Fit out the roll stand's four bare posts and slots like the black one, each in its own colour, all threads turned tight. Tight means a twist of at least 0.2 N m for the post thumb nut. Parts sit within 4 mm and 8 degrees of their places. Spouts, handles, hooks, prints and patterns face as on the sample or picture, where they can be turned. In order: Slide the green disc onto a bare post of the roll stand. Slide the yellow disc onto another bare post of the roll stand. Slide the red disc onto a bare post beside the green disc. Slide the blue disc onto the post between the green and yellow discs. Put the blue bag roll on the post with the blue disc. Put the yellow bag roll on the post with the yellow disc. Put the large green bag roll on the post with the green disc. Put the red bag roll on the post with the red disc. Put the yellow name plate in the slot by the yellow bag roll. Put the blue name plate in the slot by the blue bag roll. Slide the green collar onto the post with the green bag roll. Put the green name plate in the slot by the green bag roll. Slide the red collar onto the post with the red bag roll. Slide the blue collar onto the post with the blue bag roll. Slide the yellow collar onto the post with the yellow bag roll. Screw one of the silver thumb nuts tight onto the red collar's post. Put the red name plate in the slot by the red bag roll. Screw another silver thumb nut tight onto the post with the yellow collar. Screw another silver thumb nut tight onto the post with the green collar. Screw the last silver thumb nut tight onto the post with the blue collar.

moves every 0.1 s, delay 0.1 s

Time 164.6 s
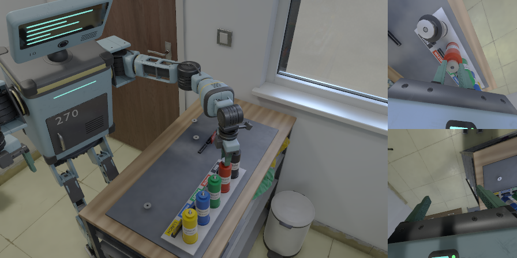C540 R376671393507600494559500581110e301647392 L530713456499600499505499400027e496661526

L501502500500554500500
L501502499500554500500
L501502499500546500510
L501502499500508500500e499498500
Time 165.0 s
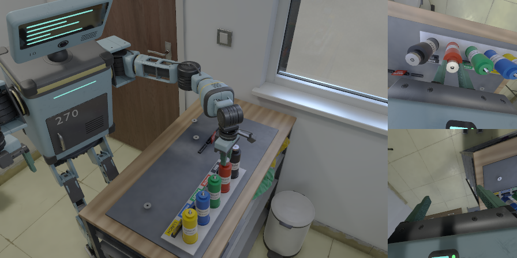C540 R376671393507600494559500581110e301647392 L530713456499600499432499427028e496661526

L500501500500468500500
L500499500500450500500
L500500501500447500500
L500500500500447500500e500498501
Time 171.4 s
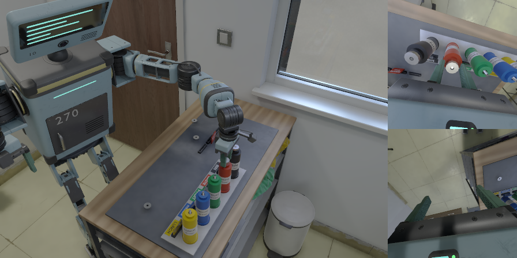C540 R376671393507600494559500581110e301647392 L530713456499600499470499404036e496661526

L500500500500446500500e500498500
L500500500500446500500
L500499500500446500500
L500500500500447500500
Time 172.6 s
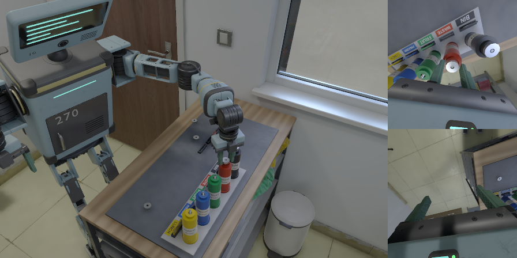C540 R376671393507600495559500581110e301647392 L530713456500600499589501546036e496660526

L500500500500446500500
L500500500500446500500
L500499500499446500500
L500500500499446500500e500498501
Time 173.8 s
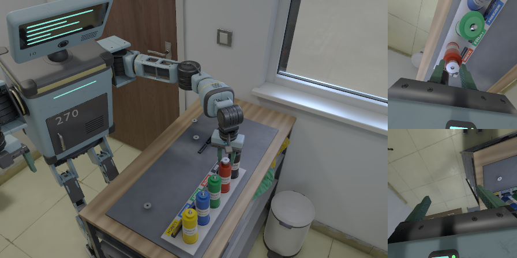C540 R376670393507600494559500581110e301647392 L530713456499600499401499512036e496661526

L500501500500532500500
L501501500500550500500
L501501500500554500500
L501501500500554500500
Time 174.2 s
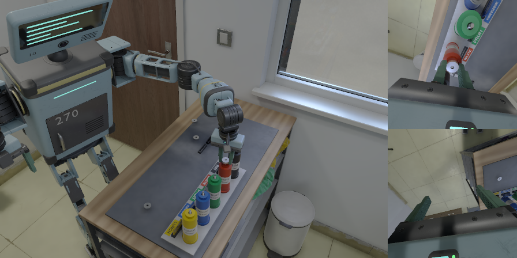C540 R376671393507600494559500581110e301647392 L530713456499600499415500553027e496660526

L501501500500554500500e499498499
L501501500500554500500
L501501500500554500500
L501501500500554500500
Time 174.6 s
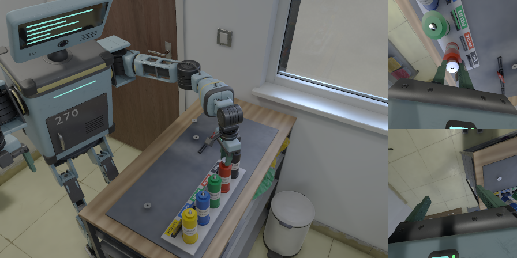C540 R376670393508600494559500581110e301647392 L530713456499600499472501596027e496660526

L501501500500554500500
L501501500500554500500e500498500
L501501499500553500500
L501501499500553500500
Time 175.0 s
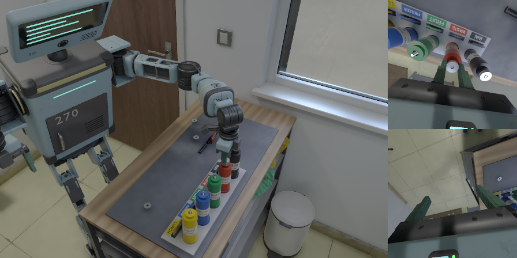C540 R376671393507600495559500581110e301647392 L530713456499600499551501586027e496660526

L501501499500554500500
L501501499500554500500e500499500
L501501499500554500500
L501501499500554500500
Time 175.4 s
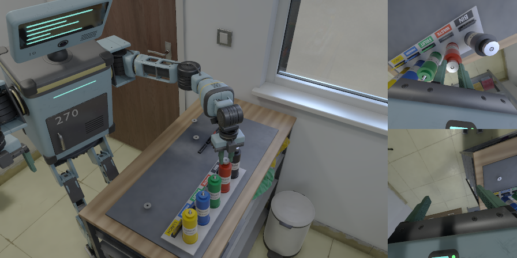C540 R376671393507600494559500581110e301647392 L530713456499600499599501512027e496661526

L501501499500554500500
L500501499500554500500e500498500
L500501499500553500500
L500501499500554500500
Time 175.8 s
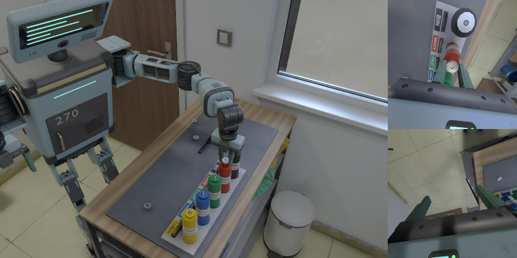C540 R376671393507600494559500581110e301647392 L530713456499600499577500436027e496660526

L500501499500554500500
L500501499500554500500
L500501499500554500500e499498500
L500501499500554500500
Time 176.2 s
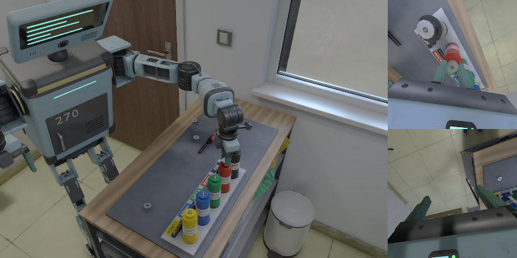C540 R376671393507600494559500581110e301647392 L530713456499600499505499400027e496661526

L500501500500553500500
L500501500500553500500
L500501500500550500500
L500501500500532500500e500498499
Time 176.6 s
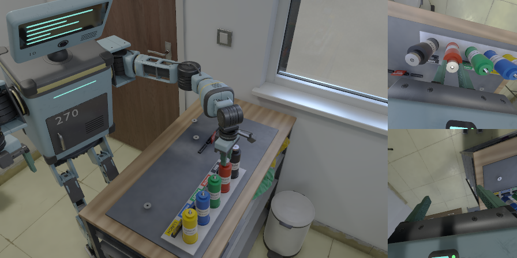C540 R376671393507600495559500581110e301647392 L530713456499600499432499427027e496661526

hold
hold
hold
L500501500500477500510
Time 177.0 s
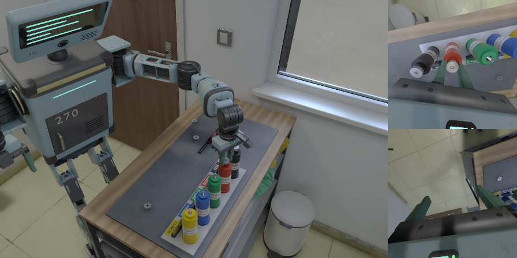C540 R376671393507600495559500581110e301647392 L530713456499600499419499441027e496661526

L500501500500454500509
L500501500500447500500
L501499500500446500500e500497500
L500499500500446500500
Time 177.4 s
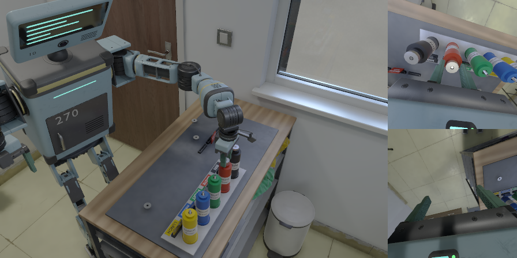C540 R376671393507600494559500581110e301647392 L530713456499600499470499404036e496661526

L500499500500446500500
L500500500500447500500
L500501500500447500500e500498499
L500501500500446500500
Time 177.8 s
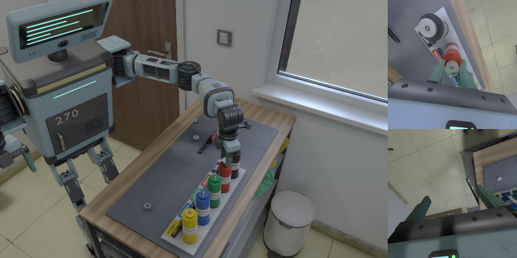C540 R376671393507600494559500581110e301647392 L530713456499600499549499413036e496661526

L500500500500446500500
L500500500500446500500
L500500500500446500500e500498499
L500500500500447500500
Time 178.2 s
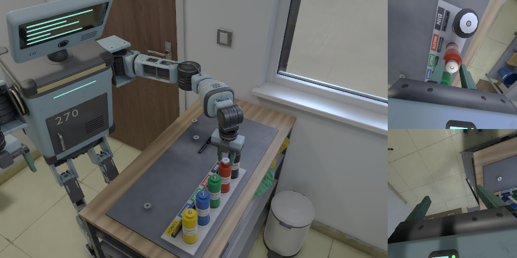C540 R376671393507600494559500581110e301647392 L530713456499600499595500467036e496661526

L500500500500447500500
L500500500500446500500
L500500500500446500500e500498500
L500500500500447500500
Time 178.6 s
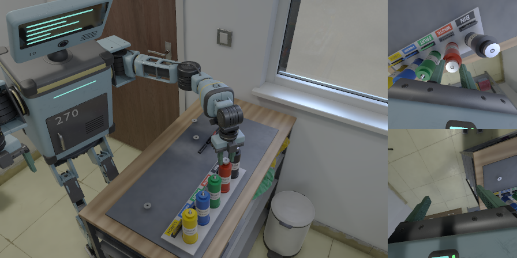C540 R376671393507600495559500581110e301647392 L530713456499600499583501555036e496660526

L500500500500446500500
L500500500499446500500
L500500500500447500500e500498501
L500500500500446500500
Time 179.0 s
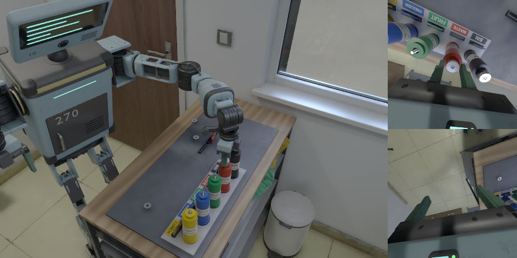C540 R376671393507600494559500581110e301647392 L530713456499600499517501599036e496660526

L500500500500446500500
L500500500500446500500
L500500500500447500500e499498500
L500500500500447500500
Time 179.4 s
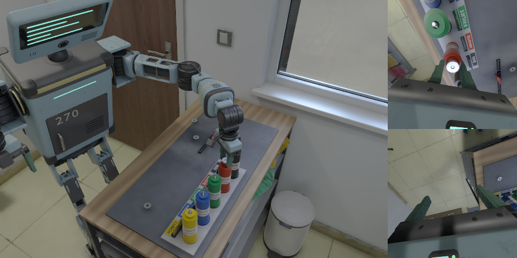C540 R376671393507600494559500581110e301647392 L530713456499600499448500585036e496661526

L500500500500446500500
L499501500500446500500e501499501
L500500500500454499482
L501499500500492499500
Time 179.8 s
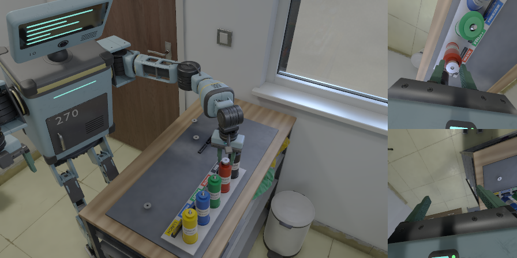C540 R376671393507600495559500581110e301647392 L530713456499600499401499512036e496660526

L500500500500532500500
L501500500500550500500
L501500500500553500500e499498500
L501500500500554500500
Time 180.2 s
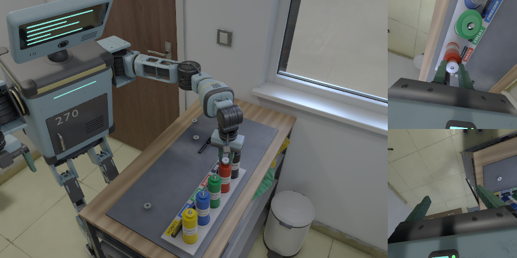C540 R376671393507600494559500581110e301647392 L530713456499600499416500554027e496660526

L501500500500554500500
L501500500500554500500
L501500500500554500500
L501500500500553500500e500498499
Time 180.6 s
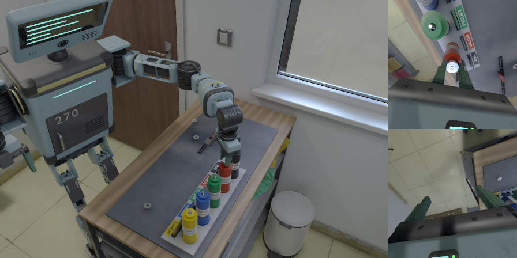C540 R376671393507600495559500581110e301647392 L530713456499600499482501598027e496661526

L501500500500553500500
L501500500501554500500
L501500499501554500500
L501500499500553500500e500498498
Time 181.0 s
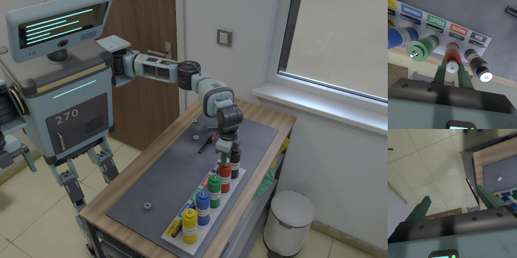C540 R376671393507600494559500581110e301647392 L530713456499600499559502580027e496661526

L501500499500554500500
L501500499500554500500
L501500499500553500500
L501500499500554500500e500498499
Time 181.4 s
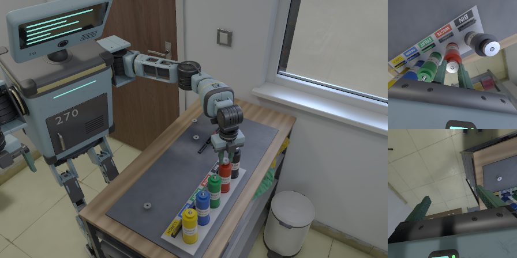C540 R376671393507600494559500581110e301647392 L530713456499600499599501512027e496661526

L500500499500554500500
L500500499500553500500
L500500499500554500500
L500500499500554500500e499498499
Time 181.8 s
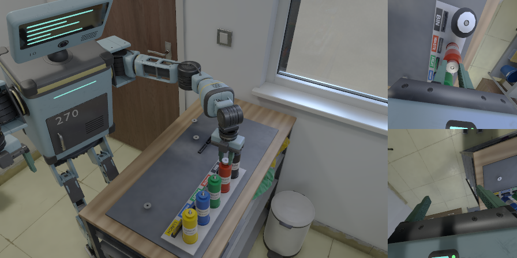C540 R376671393507600494559500581110e301647392 L530713456499600499577500436027e496661526

L500500499500554500500
L500500499500554500500
L500500499500554500500
L500500499500554500500
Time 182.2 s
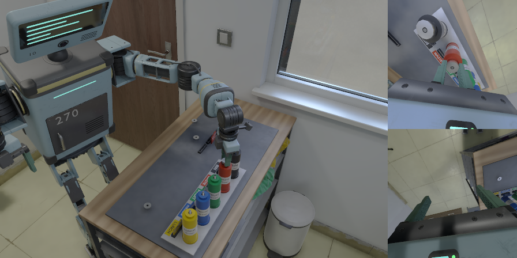C540 R376671393507600494559500581110e301647392 L530713456499600499505499400027e496661526

L500500500500554500500e500498500
L500500500500554500500
L500500500500550500500
L500500500500531500500
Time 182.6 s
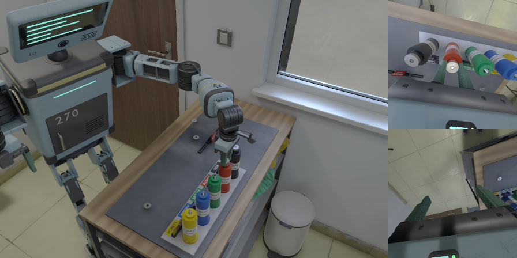C540 R376671393507600494559500581110e301647392 L530714456499600499431498427027e496661526

hold
hold
L500500500500500500500
L500500500500496500510
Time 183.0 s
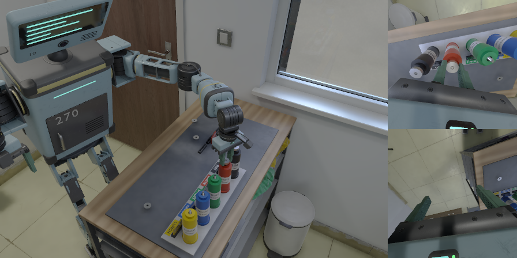C540 R376671393507600495559500581110e301647392 L530714456499600499419498441027e496661526

L500500500500477500500
L500500500500457500500e500497500
L500500500500449500500
L500500500500447500500
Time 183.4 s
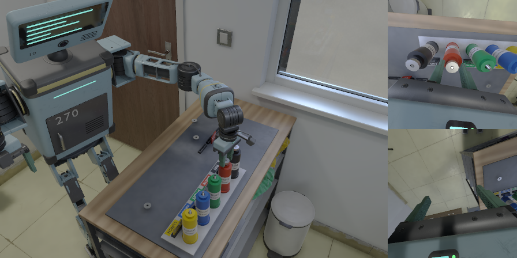C540 R376671393507600494559500581110e301647392 L530713456499600499452499412037e496661526

L500501500500446500500
L500500500500446500500e500498500
L500500500500446500500
L500499500500446500500
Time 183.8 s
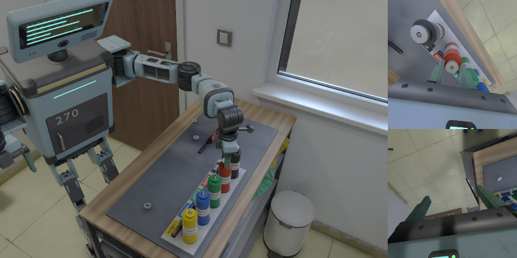C540 R376671393507600494559500581110e301647392 L530714456499600499531499405037e496661526

L500501500500447500500
L500500500500446500500e500498500
L500500500500446500500
L500499500500447500500
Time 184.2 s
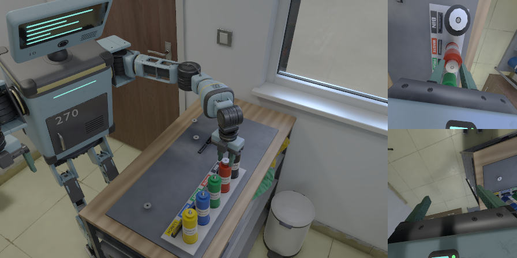C540 R376671393507600495559500581110e301647392 L530714456499600499591500458037e496661526

L500501500500447500500
L500500500500446500500e500498500
L500500500500446500500
L500499500500447500500
